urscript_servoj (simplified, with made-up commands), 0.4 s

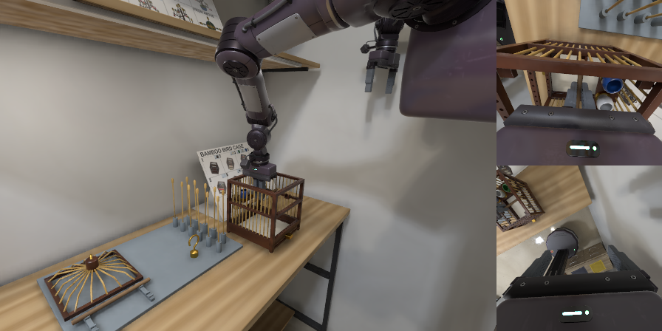R joints -17 139 23 111 -68 42 138, 439 -314 528, 0 0 -100, 0 -100 0, 110. L joints 79 15 -115 62 -55 4 -107, 556 93 153, 4 -9 -100, 93 38 0, 9. Torso joints 944. Base. Camera -112 544 487, 83 -50 -27, -51 -86 4
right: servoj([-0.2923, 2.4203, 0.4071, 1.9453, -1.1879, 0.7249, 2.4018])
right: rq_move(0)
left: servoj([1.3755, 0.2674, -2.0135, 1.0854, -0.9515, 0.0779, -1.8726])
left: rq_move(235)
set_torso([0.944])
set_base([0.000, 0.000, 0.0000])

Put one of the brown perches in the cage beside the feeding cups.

left: servoj([1.3477, 0.2491, -2.0243, 1.0447, -0.9284, 0.0797, -1.8859])
left: rq_move(242)
set_base([0.000, 0.000, 0.0001])
